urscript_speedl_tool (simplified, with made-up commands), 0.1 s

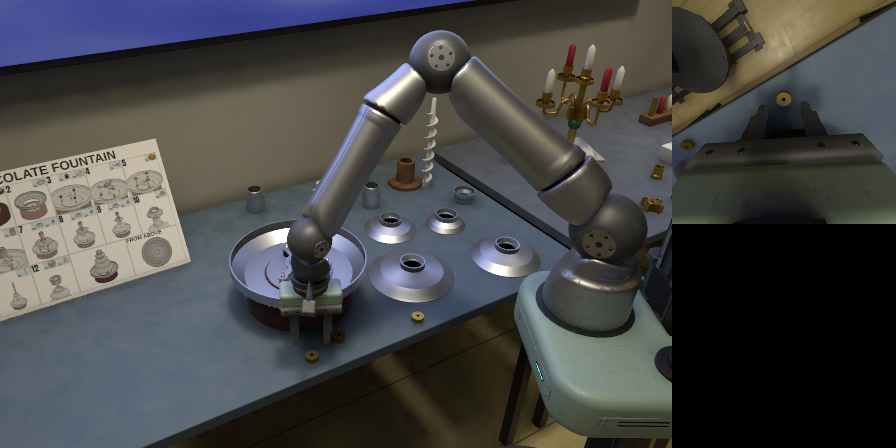R -40 811 859, 0 100 0, -100 0 -9, 48. Base. Camera 874, 0 54 84, 100 -1 0

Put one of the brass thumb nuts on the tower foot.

speedl(in_tool([0.000, -0.001, 0.094, 0.00, 0.00, 0.00]), a=5)
rq_move(144)
set_base([0.000, 0.000, 0.00])
